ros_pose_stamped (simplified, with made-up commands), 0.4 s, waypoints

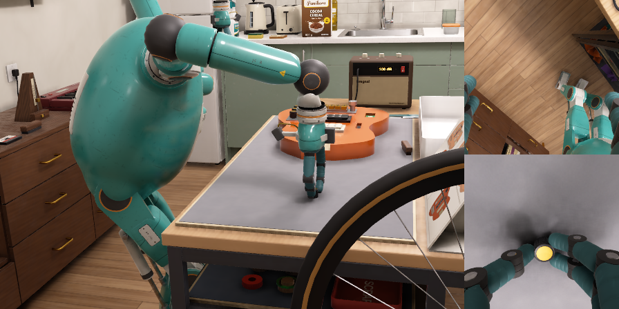R 304 -635 890, 2 3 -100, 45 89 4, 13, tips 0 -15 145, 12 15 146, -12 15 146. L 289 452 1055, 0 0 -100, 34 -94 0, 126, tips 0 75 145, 12 -74 147, -12 -74 147. Base. Camera -38 -1761 1324, 15 95 -29, 99 -17 -4
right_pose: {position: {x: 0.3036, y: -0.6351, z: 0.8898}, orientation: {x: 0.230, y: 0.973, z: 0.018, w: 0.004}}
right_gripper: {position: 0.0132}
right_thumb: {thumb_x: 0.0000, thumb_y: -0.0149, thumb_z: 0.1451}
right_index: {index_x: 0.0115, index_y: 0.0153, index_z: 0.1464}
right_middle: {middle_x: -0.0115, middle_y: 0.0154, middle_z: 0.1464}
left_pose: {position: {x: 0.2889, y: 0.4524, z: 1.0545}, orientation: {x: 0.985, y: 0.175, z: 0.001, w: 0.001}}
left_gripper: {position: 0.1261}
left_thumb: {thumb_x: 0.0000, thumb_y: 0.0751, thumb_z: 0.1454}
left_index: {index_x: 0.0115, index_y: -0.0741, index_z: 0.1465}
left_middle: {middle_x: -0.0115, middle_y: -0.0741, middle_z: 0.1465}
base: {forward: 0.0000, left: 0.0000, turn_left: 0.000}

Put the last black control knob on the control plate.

right_pose: {position: {x: 0.3051, y: -0.6314, z: 0.8997}, orientation: {x: 0.230, y: 0.973, z: 0.018, w: 0.004}}
right_gripper: {position: 0.0000}
right_thumb: {thumb_x: 0.0000, thumb_y: -0.0081, thumb_z: 0.1421}
right_index: {index_x: 0.0115, index_y: 0.0093, index_z: 0.1444}
right_middle: {middle_x: -0.0115, middle_y: 0.0111, middle_z: 0.1445}
left_pose: {position: {x: 0.2892, y: 0.4524, z: 1.0554}, orientation: {x: 0.985, y: 0.174, z: 0.001, w: 0.001}}
base: {forward: 0.0002, left: 0.0004, turn_left: 0.000}
